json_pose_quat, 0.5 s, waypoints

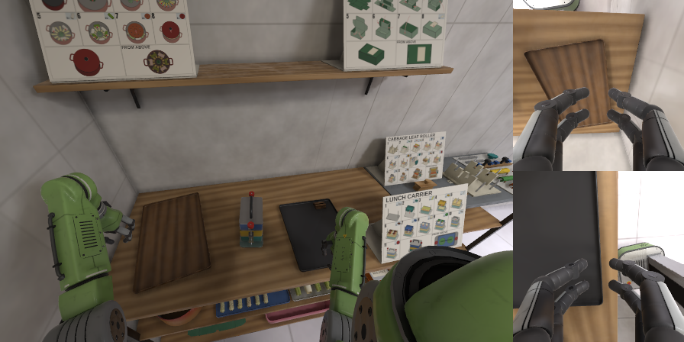R 350 -425 926, 1 0 -100, -98 20 -1, 31, tips 19 -23 147, 18 24 147, -18 23 146, -18 -23 147. L 584 295 1113, 18 3 -98, 16 99 5, 27, tips 18 21 147, 18 -21 147, -18 -22 147, -18 22 147. Base. Camera 104 -20 1685, 73 -25 -64, -32 -95 0
{"right": {"position": [0.350, -0.425, 0.926], "rotation": [0.002, -0.634, 0.774, -0.003], "gripper": 0.031, "thumb": [0.019, -0.023, 0.147], "index": [0.018, 0.024, 0.147], "middle": [-0.018, 0.023, 0.146], "ring": [-0.018, -0.023, 0.147]}, "left": {"position": [0.584, 0.295, 1.113], "rotation": [0.087, 0.081, 0.993, 0.020], "gripper": 0.027, "thumb": [0.018, 0.021, 0.147], "index": [0.018, -0.021, 0.147], "middle": [-0.018, -0.022, 0.147], "ring": [-0.018, 0.022, 0.147]}, "base": [0.000, 0.000, 0.000]}

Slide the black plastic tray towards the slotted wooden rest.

{"right": {"position": [0.360, -0.431, 0.919], "rotation": [0.000, -0.631, 0.776, 0.001], "thumb": [0.018, -0.024, 0.147], "ring": [-0.018, -0.023, 0.146]}, "left": {"position": [0.596, 0.288, 1.109], "rotation": [0.083, 0.082, 0.993, 0.022], "thumb": [0.018, 0.022, 0.147], "ring": [-0.018, 0.021, 0.147]}, "base": [-0.015, 0.006, 0.026]}
